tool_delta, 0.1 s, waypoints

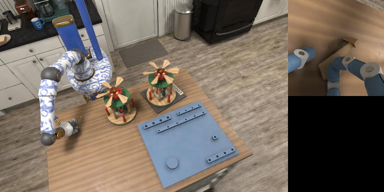R -532 1003 573, 13 70 70, 99 -15 -3, 19, tips 0 -41 147, 6 0 144, -6 -1 144. Base. Camera 1033, -7 79 61, 100 8 0

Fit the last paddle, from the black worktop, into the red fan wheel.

R518504482500500500499t500500500i490498494m510499495 B500500500
